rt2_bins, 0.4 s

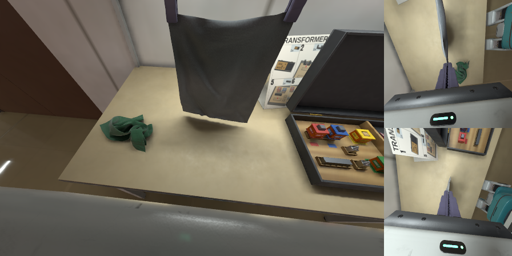R 525 -172 1187, 0 0 -100, -100 0 0, 2. L 524 92 1179, -1 1 -100, -100 0 1, 2. Base. Head 6 54. Camera 142 7 1269, 58 6 -81, 10 -100 0

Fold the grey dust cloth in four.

0 128 128 128 128 128 128 255 128 128 128 128 128 128 251 128 128 128 128 128
